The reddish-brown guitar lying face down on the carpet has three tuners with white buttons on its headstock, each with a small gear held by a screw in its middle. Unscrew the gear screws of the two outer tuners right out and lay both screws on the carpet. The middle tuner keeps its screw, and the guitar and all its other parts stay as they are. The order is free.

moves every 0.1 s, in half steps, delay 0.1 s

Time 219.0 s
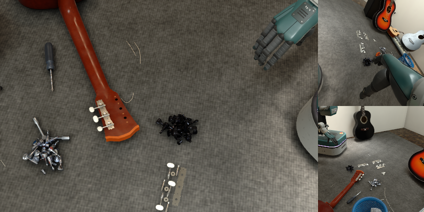C562 R588682384500600500420500440096t515488623i521606624m504606625r487607622l472604602e667620453

hold
Rt507504501i500503499m500501500
Rt537527501i501509496m500509499r500504499
Rt558557487i503525486m500522495r499513495l497504497
Rt552582467i505531479m500539482r497528485l494509493
Rt512589453i505531475m500536479r495531480l490516486
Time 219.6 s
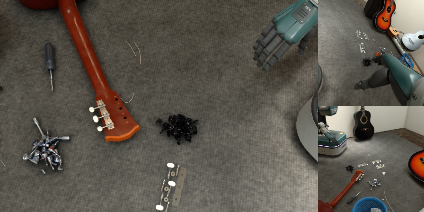C562 R588682384500600500420500440083t563523620i523621617m504622623r487615619l471605602e667620453

Rt487564463i503517483l491516485
Ri501506493m501510491r498511489l493513486
Rr499505495l497506493
Rt492505499i500500499r500503497l498504495
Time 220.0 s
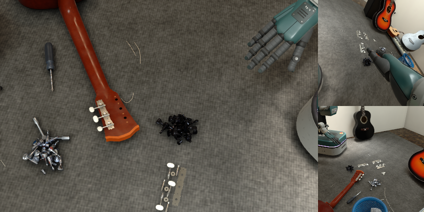C562 R588682384500600500420500440032t562600576i526641600m504653603r483642600l461620589e667620453

R493502499i500501499l499502497
R484502499500502500500i500501499e494520492
R466506500502506499500t500500499l499502497e490548481
R448508500503508501500t501501499i500502498e484574465
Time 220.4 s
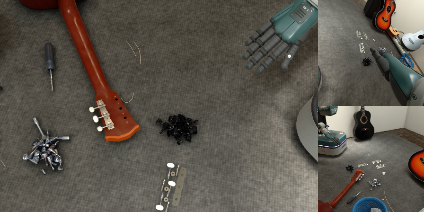C562 R585682384500600500419500441029t556603576i526641600m505653602r482645598l461621588e666625451

R428514502503510501500t500501499i500503496l500502497e461578464
R412516501503512501500l500502497e434568474
R399518501503514501500i500501499
R393520502504516500500i501502498
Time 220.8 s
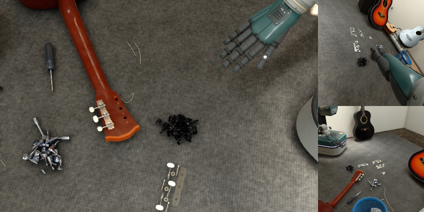C562 R569686384500600501415501448029t556604575i526642599m505653602r482645598l461621588e653639445

R391518503504516500500t501500500i500501499
R391518503503516501500i500501498
R391518503504516503500i500501498
R390520502504516503500i500501499
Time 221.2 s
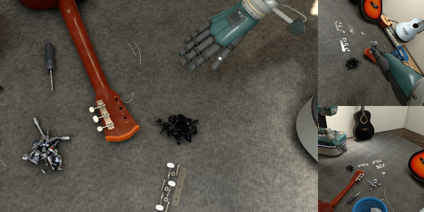C562 R547690385501600504409502458029t557604575i526642599m505653602r482645598l461621588e633647440

R390520502503514501500t499500500i500500499
R391518503503516501500
R391518503504516503500i500501498
R391518503504516503500
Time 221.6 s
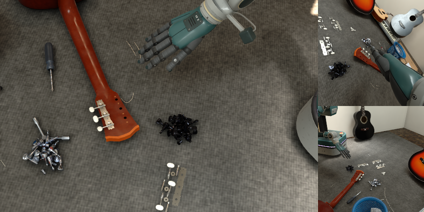C562 R523694386502600506405504469029t555604574i526642599m505653602r482645598l461621588e614650431

R391520503504516503500
R391518503504516503500
R391518503504514503500
R391518503504514503500
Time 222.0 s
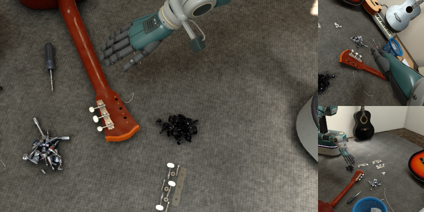C562 R500698387503600508402504480030t555604574i526643597m505653602r482645598l461621588e597649419

R393520502504516503500
R397518502504516503500
R408516501504512503500
R423512500504510503500
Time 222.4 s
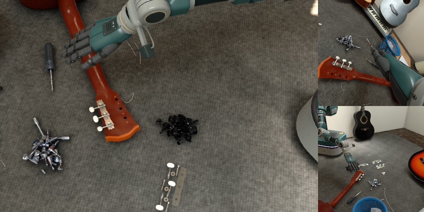C562 R478702388504599510400505492030t556604574i526643597m505653602r482645598l461621588e578642401

R444510500504508503500
R463504499
R483502498502502504500
R495500498
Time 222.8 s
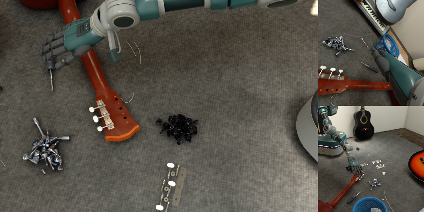C562 R467704388504599511400505496030t556604574i526643597m505653602r482645598l461621588e568632391

hold
hold
hold
hold
hold
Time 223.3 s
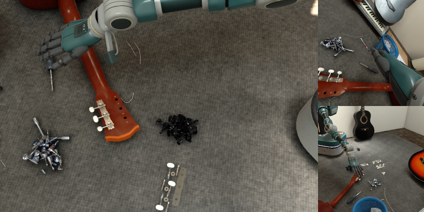C562 R466705388503599511400504497030t556604574i526643597m505653602r482645598l461621588e568633390

R504496498
hold
R504496500
hold
hold
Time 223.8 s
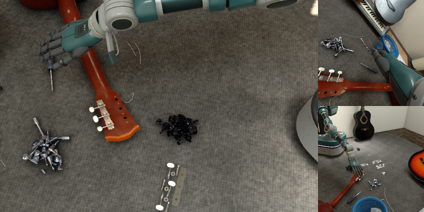C562 R467704388503599511400504497030t556604574i526643597m505653602r482645598l461621587e569633391

hold
R502504499l499502497e498504496
R502516499e498516496
R502532499e498532496
R502542499e497540495
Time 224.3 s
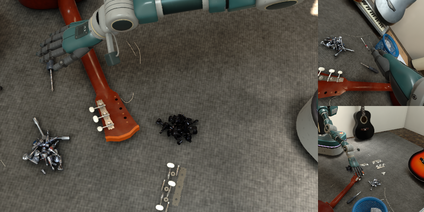C562 R467707388503599511400504497030t556604574i526643597m505653602r482645598l460621588e569637391

R502552499e493538490
R502552499e492534489
R503544501e497538495
R503538501e499542498
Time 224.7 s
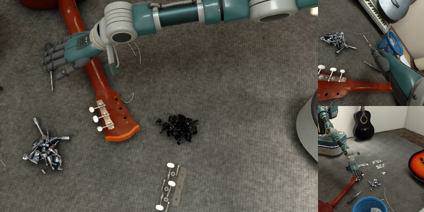C562 R467718388504599511400504497030t556604574i526643597m505653602r482645598l460621588e568645389

R502538499e499542498
R502540499e499542498
R502542499e498542496
R503540501e499542498
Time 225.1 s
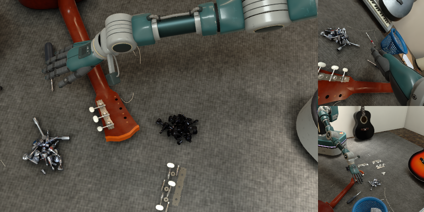C562 R467727388503599511400504497030t556604574i526643597m505653602r482645598l460621588e568654390

R502538499e499542498
R503538501e499542498
R503538501e499540498
R502538499e499538498
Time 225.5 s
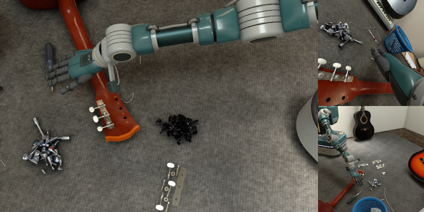C562 R467736388504599511400504497030t556604574i526643597m505653602r482645598l460621588e568663390

R500534500e501542502
R502524499e504544507
R503510501e503528505
Re500508500
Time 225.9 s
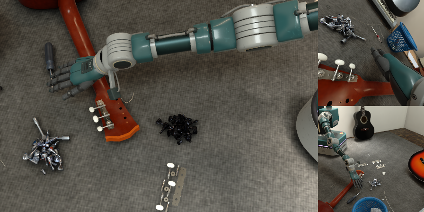C562 R467743388503599511400504497030t556604574i526643597m505653602r482645598l460621587e569672391

hold
hold
hold
R497510506507496505500
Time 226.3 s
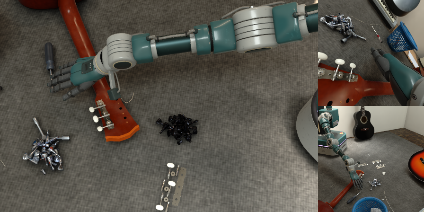C562 R467743388504599511400504497030t556604574i526643597m505653602r482645598l460621587e569672391

R493520513514490509500
R493528517518488513500
R495528516517488516500
R498532510513492516500
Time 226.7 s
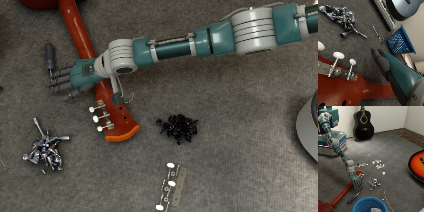C562 R465748391494597522401496489030t556604574i526643597m505653602r482645598l460622587e568671389

R500530504507496517500
R501524502501500515500
R503518501499500512500l500502497
R504510500
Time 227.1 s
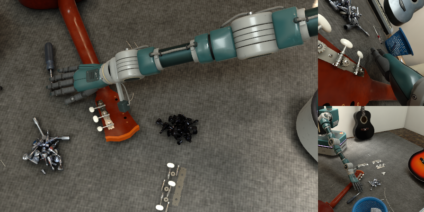C562 R464754392484596524402487488030t556604574i526643597m505653602r482645598l460622587e568671386

R506506499
R504500500
hold
R503496501
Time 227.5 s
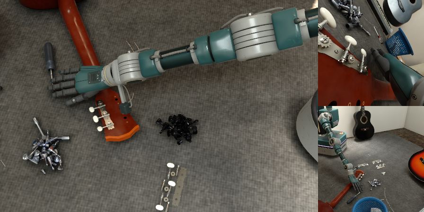C562 R464755392483596524402486488030t556604574i526643597m505653602r482645598l461621587e567670385

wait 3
R504498500
R507500501501500497500
R510494502499502489500
R513482500496504480500
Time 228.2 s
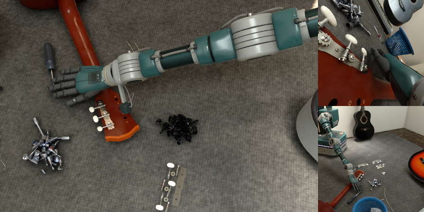C562 R465755392487596524401489488030t556604574i526643597m505653602r482645598l461621587e567670385

R516476501494504476500
R521476500494504476500
R522478502493506479500
R520480503492506481500
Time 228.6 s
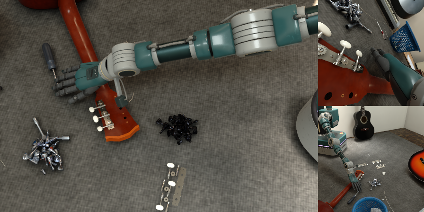C562 R469751392504598520401506492030t556604574i526643597m505653602r482645598l461622587e568671388

R518482504493506483500
R516482505494506485500
R516484505494508489500
R515488503494508489500
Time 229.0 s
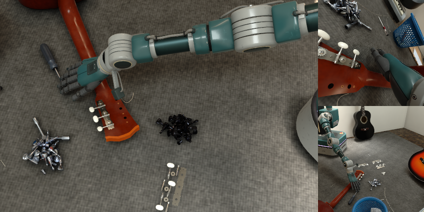C562 R473748393515598515401516496030t556604574i526643597m505653602r482645598l460622587e568670390

R516492505495508491500
R513490502496506493500
R511494503495506496500
hold
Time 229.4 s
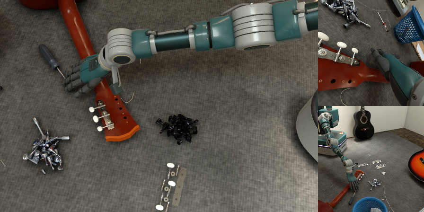C562 R476747394521597511402521500030t556604574i526643597m505653602r482645598l460622587e568670392

R504498500
hold
hold
hold
R500486500499502498500
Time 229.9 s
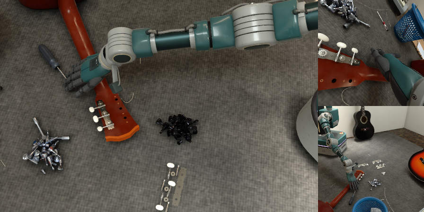C562 R476747394521597510402521500030t556604574i526643597m505653602r482645598l460622587e568670392

R497476504
R491468514
R486472525504500503500
R480480540506500511500
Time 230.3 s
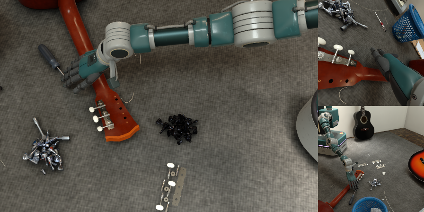C562 R473741397521597511402521501030t556604574i526643597m505653602r482645598l460622587e567668393

R477494546508500516500
R480510547508500520500
R479516542510498524500l500501498
R485522535509498522500
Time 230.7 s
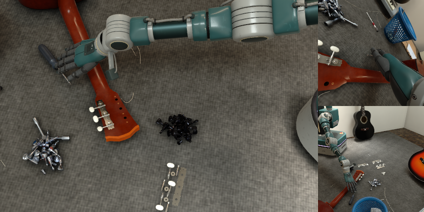C562 R469744406508598517400508502030t556604574i526643597m505653602r482645598l460622587e567667395

R488520524508498520500
R495516512506500515500
R500514504503500510500
R500504500
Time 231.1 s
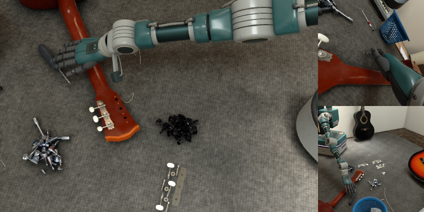C562 R466748409497598520400497501030t556604574i526643597m505653602r482645598l461621588e567668395

hold
hold
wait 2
R503500501501500502500
R502502499500500504500
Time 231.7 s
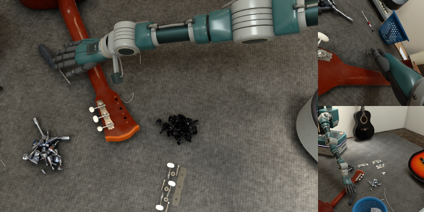C562 R466748410497598521400496501030t556604574i526643597m505653602r482645598l461621588e567667394

R502504499500500504500
R504506498500500504500
R502504499501500506500
R503506501501500506500
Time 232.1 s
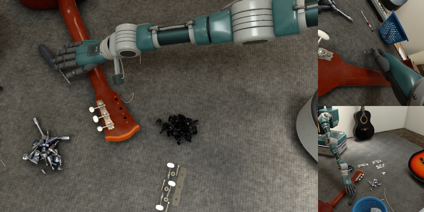C562 R466750410493598521400493501030t556604574i526643597m505653602r482645598l461621588e568669394

R503508501502500508500
R502510499503500510500
R502508499502500508500
R502506499500500509500
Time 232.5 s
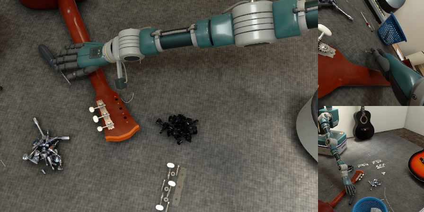C562 R465752410488597522401487501030t556604574i526643597m505654601r482645598l461621588e568670393

R504494498500500500500
R504492500
Rm500499501
Rl499502497
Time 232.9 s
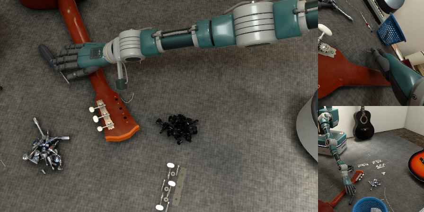C562 R465752410488597522401487501030t556604574i526643597m505654602r482645598l461621587e569671394

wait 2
R504498498
R505498497499500498500
R508492494497500490500
R510486493496500484500
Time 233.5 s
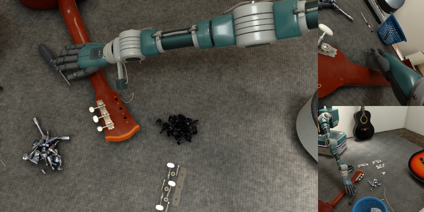C562 R466752409490597521401490501030t556604574i526643597m504654601r482645598l460621588e569671394

R511480490497498481500
R513480486498498479500
R515478481498498479500
R517480477496498480500
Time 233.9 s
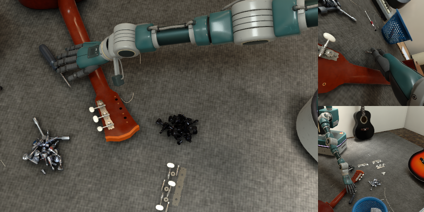C562 R468748406504598519400504500030t556604574i526643597m504654601r482645598l460621588e567668394

R517482477497496481500
R516482474498496483500m501498502
R516484474499496485500
R515486476498496488500
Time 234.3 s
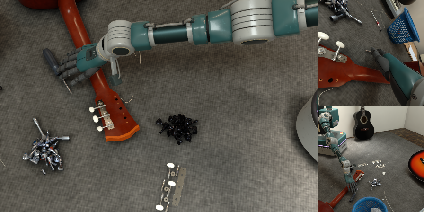C562 R472745401516597518401517497030t556604574i526643597m504654601r482645598l460621587e566667393

R513490482498496492500m501498502
R510494485499498494500
Rm502498503
hold
